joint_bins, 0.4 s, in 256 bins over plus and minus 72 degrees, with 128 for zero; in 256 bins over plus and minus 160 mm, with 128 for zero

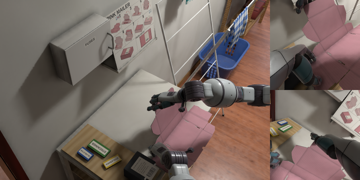R joints 50 22 -47 111 14 -93 51, 668 -6 960, 2 1 -100, 100 0 2, 0, tips 83 118 98, 33 100 130, 6 105 137. L joints 29 46 -43 114 28 -56 39, 573 149 804, -1 -14 -99, -97 26 -3, 65, tips 22 -16 153, 30 -101 155, 6 -101 154. Torso joints 543. Base. Camera 249 826 2094, 41 -55 -73, -80 -60 0

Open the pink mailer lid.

121 131 126 146 122 119 133 0 128 128 128 129 128 128 128 128 128 128 128 128 128 128 128 128 144 128 128 128 128 128 128 128 128 128 128 128 128 128
